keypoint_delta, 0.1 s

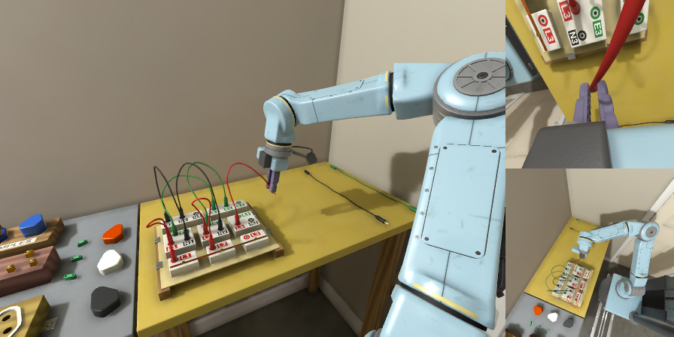R 40 295 538, -15 99 -6, -38 0 93, 10. Camera 426, -2 41 91, 100 4 0

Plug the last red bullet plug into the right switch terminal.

R517506463459491498469491479
